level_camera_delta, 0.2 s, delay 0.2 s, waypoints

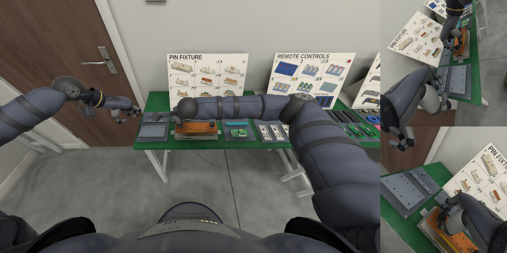R -50 471 383, -1 100 0, -27 -1 96, 17, tips 15 30 124, 24 60 125, 6 64 126, -10 43 56, -22 42 51. L -261 423 367, 1 100 0, -81 1 -58, 11, tips 18 -28 106, 17 -66 108, 7 -43 74, -10 -40 66, -21 -39 59. Base. Head 0 52. Camera 1347, 0 79 61, 100 0 0

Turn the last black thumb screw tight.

R503501500500499499503t500498500i500502500m500502500r500500499l501500500 L501500499500499500501t500500500i500500500m500500500r500500500l500500500 B500500500 E499500
